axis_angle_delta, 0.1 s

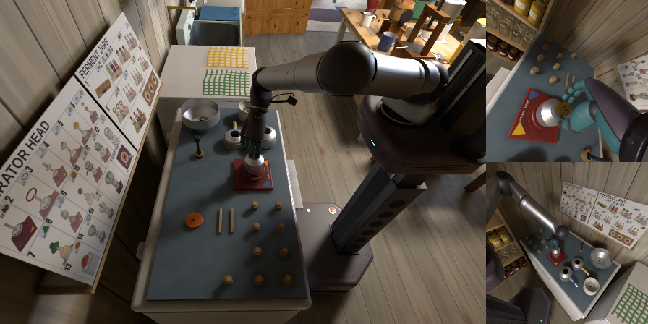R 486 -6 162, 4 -3 -100, 22 98 -2, 37, tips 15 21 124, 24 73 125, 6 72 125, -10 40 66, -21 40 59. Base. Camera 562 585 801, -4 -64 -77, -100 1 4

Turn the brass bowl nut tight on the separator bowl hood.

position: 0.0 -0.1 0.0; rotation: -0.02 0.04 1.00 35.5; gripper: 3.7; thumb: 0.0 0.0 0.0; index: 0.0 0.0 0.0; middle: 0.0 0.0 0.0; ring: 0.0 -0.1 0.0; little: 0.1 0.0 -0.1
base: 0.0 0.0 0.0
